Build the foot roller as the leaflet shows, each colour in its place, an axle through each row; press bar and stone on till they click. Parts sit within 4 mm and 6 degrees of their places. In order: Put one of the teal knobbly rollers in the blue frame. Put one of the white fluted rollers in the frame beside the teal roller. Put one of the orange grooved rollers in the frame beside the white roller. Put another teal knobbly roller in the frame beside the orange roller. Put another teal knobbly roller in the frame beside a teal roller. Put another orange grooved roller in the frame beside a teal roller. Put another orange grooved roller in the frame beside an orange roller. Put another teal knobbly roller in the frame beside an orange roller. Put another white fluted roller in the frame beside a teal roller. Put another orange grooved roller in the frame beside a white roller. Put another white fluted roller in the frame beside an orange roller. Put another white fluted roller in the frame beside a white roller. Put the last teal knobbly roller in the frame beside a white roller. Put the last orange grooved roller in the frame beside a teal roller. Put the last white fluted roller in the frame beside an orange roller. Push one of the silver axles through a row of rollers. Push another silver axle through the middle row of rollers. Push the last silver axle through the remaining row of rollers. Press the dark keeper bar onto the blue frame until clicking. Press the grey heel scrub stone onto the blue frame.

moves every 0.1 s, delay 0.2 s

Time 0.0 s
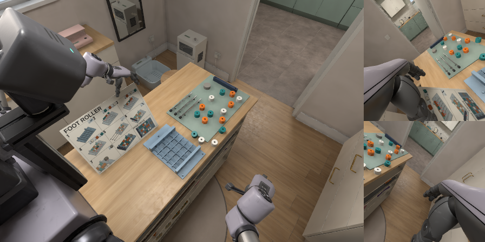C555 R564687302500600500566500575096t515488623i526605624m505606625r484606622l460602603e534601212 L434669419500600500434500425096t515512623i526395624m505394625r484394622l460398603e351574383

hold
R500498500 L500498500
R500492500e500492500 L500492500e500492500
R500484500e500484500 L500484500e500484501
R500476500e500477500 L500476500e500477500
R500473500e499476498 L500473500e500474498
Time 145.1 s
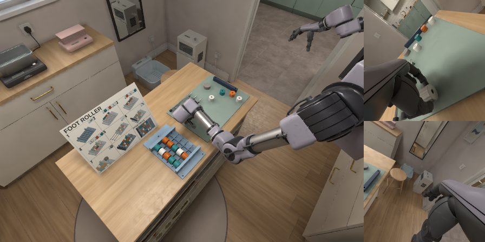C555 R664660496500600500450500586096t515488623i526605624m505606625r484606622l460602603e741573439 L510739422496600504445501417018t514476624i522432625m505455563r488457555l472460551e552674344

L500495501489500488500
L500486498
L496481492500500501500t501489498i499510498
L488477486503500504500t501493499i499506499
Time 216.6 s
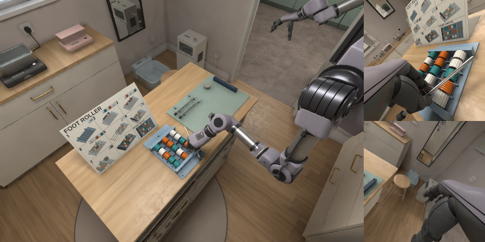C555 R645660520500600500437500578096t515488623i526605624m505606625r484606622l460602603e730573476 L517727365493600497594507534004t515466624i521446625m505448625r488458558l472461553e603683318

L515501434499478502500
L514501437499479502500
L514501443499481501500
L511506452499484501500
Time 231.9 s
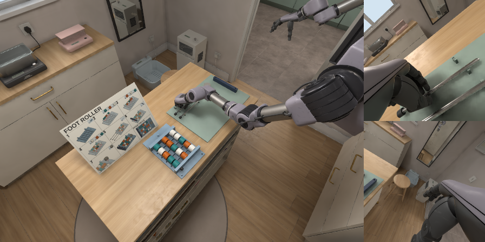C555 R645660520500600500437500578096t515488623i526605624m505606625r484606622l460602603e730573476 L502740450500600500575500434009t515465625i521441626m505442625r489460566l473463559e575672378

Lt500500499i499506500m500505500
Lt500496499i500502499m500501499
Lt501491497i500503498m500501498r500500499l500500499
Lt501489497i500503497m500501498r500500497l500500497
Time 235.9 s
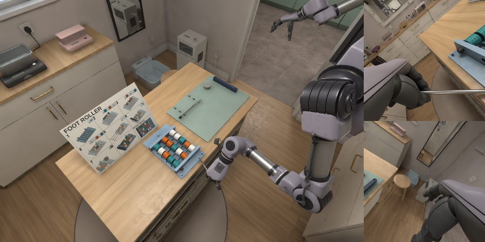C555 R645660520500600500437500578096t515488623i526605624m505606625r484606622l460602603e730573476 L536737334500600500567500574000t514459624i521448625m505448624r488458558l473461553e611674296

L500501500m500502499
Lt501495498i500505498m500502499
L500500500
L500500500501497502500
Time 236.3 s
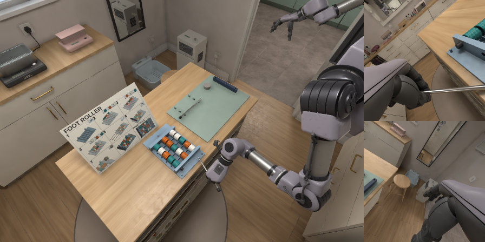C555 R645660520500600500437500578096t515488623i526605624m505606625r484606622l460602603e730573476 L536739334501600500567500574000t515460624i521449625m505449624r488458558l473461553e611674297

L500501499502494503500t501494498i500503499
L500502499503492503500m500501500
L500501499503491503500
L500501500503492503500t501495499
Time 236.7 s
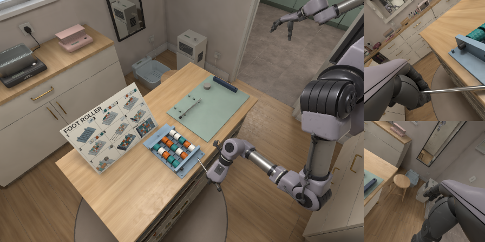C555 R645660520500600500437500578096t515488623i526605624m505606625r484606622l460602603e730573476 L536739333497600502562500578000t514460624i521449625m505449624r488458558l473461553e611674297

L501502500503492503500t501496499i500503499m500500501l500500501
L501502500503492503500m500499500r500501501
L501502500503492503500m500500499
L500502500503492503500m500500499r500501502
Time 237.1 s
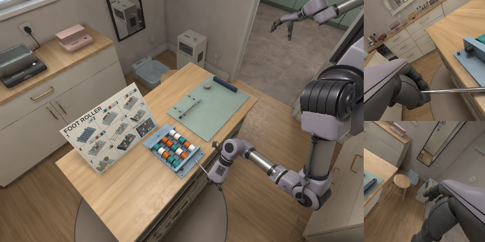C555 R645660520500600500437500578096t515488623i526605624m505606625r484606622l460602603e730573476 L536740334492600506552499585000t514460624i521448625m505449625r488458559l473461554e612674298

L500502499502492502500l500500501
L500501499502492502500
L501501500503492503500
L501502500503492503500
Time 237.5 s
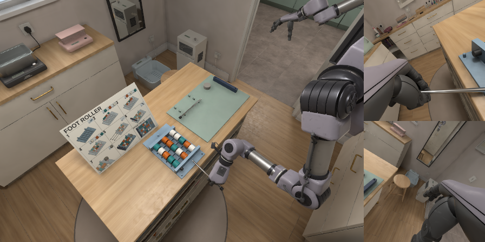C555 R645660520500600500437500578096t515488623i526605624m505606625r484606622l460602603e730573476 L536741333488599509542497591000t514460624i521448625m505449624r489459560l473461554e612675299

L501502500503492503500
hold
hold
hold
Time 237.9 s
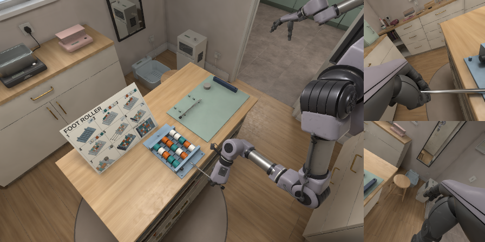C555 R645660520500600500437500578096t515488623i526605624m505606625r484606622l460602603e730573476 L536741334483598511533495594000t514460624i521448625m505449624r489459560l473461555e612675299

L500500500502500502500
L500500500504500505500
L501500499506500506500
L501500499506500506500
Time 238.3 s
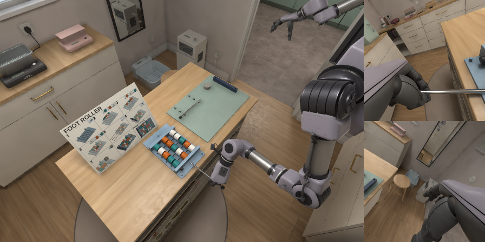C555 R645660520500600500437500578096t515488623i526605624m505606625r484606622l460602603e730573476 L536742334480597513533494594000t514460624i521448625m505449624r489459560l473461555e613674298

L500499499506500506500
L500500500506500506500
L500500500506500507500
L501500499505500507500
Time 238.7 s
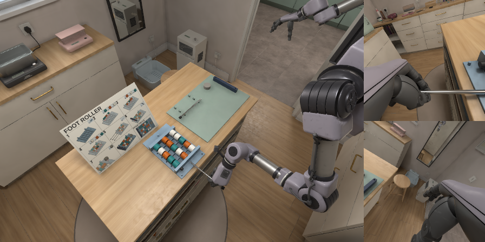C555 R645660520500600500437500578096t515488623i526605624m505606625r484606622l460602603e730573476 L536741334472593522534489594000t514459624i521448625m505449624r489459560l473461555e616672295

L501500499505500506500
L500500499505500505500
L500500500504500504500
hold
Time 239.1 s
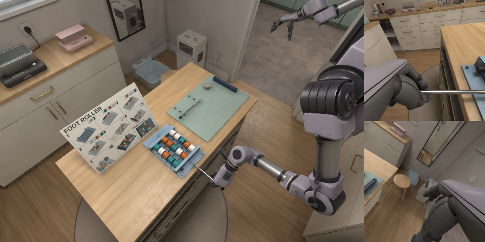C555 R645660520500600500437500578096t515488623i526605624m505606625r484606622l460602603e730573476 L536741334463589528535485593000t514459624i521448625m505449624r489459560l473461555e619669293

hold
hold
L500501500499500498500
L499501501498500497500
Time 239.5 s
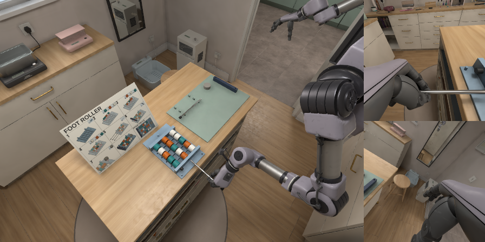C555 R645660520500600500437500578096t515488623i526605624m505606625r484606622l460602603e730573476 L535741334462588530535484592000t514459624i521448625m505449624r489459560l473461555e620669292

L498501502497500497500
L498501502497501497500
L499501502497501496500
L498501501497500497500
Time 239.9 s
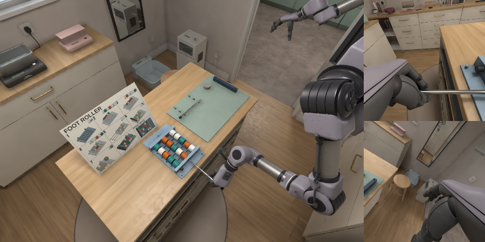C555 R645660520500600500437500578096t515488623i526605624m505606625r484606622l460602603e730573476 L535742334466590527535486593000t514459624i521448625m505449624r489459560l473461555e618670294

L498500501498500498500
hold
hold
hold
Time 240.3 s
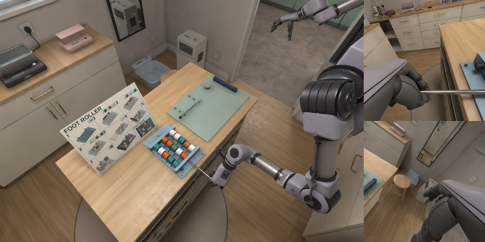C555 R645660520500600500437500578096t515488623i526605624m505606625r484606622l460602603e730573476 L535742335469592524535487593000t514459624i521448625m505449624r489459560l473461555e617671295

L500500501
L500499501500500501500
L499499502
L498500502
L497500503
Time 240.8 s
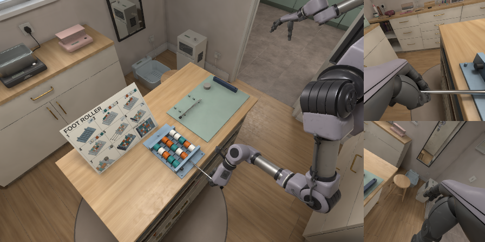C555 R645660520500600500437500578096t515488623i526605624m505606625r484606622l460602603e730573476 L535742335468592524535487593000t514459624i521448625m505449624r489459560l473461555e617672295

L496500504
L495499505
L495499505
L495500505
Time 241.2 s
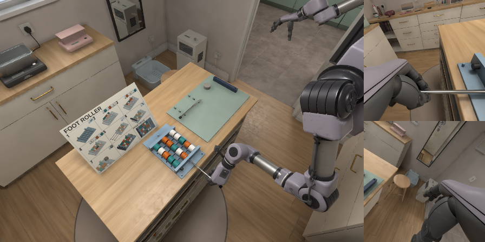C555 R645660520500600500437500578096t515488623i526605624m505606625r484606622l460602603e730573476 L533742337468592524535487593000t514459624i521448625m505449624r489459560l473461555e616673297

L494500505
L494500506
L495500505
L497500503
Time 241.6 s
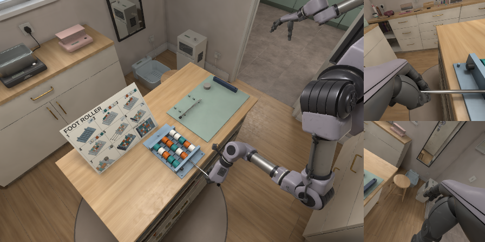C555 R645660520500600500437500578096t515488623i526605624m505606625r484606622l460602603e730573476 L531742339468592524535487593000t514459624i521448625m505449624r489459560l473461555e614674299

hold
hold
hold
L498500501
